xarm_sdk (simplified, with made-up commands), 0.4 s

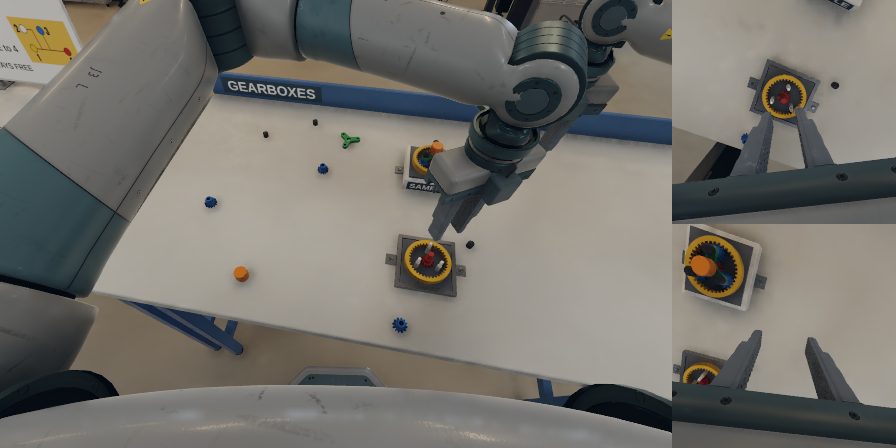R 556 -340 138, 0 0 -100, 0 -100 0, 60. L 389 -176 147, 0 0 -100, 37 -93 0, 32. Base. Camera 125 -2 565, 54 1 -84, 2 -100 0
right.set_servo_cartesian([556.4, -339.8, 137.8, -179.9, 0.1, 0.0])
right.set_gripper_position(398)
left.set_servo_cartesian([389.2, -176.3, 147.1, -179.9, -0.1, 21.5])
left.set_gripper_position(209)
base.move(0.0, 0.0, 0.0)

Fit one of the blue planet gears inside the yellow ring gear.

right.set_servo_cartesian([556.5, -340.1, 137.6, -180.0, 0.1, 0.0])
left.set_servo_cartesian([389.4, -176.5, 146.9, -179.9, -0.1, 21.5])
base.move(-11.7, 35.7, -5.3)
